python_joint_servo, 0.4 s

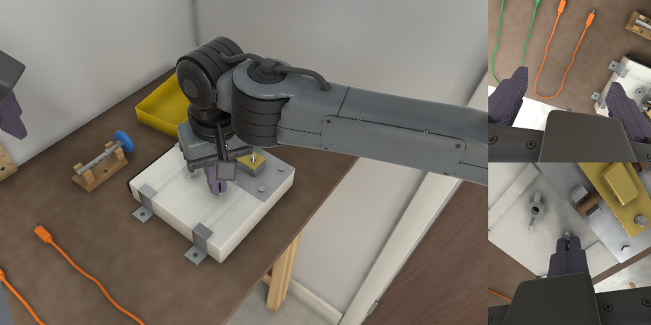R joints 5 -2 -15 85 18 -90 27, 452 -157 920, 1 0 -100, -50 -86 -1, 3. L joints 25 -5 -20 90 4 -111 28, 549 89 1122, 10 2 -99, 21 -98 0, 94. Torso joints 652. Camera 188 128 1412, 39 -53 -75, -79 -62 2
right.servo_j([0.086, -0.027, -0.266, 1.481, 0.313, -1.562, 0.480])
right.gripper.move(0.003)
left.servo_j([0.443, -0.082, -0.355, 1.572, 0.078, -1.930, 0.494])
left.gripper.move(0.094)
torso.move(0.652)

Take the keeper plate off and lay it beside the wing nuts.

right.servo_j([0.087, -0.028, -0.265, 1.476, 0.312, -1.560, 0.479])
right.gripper.move(0.030)
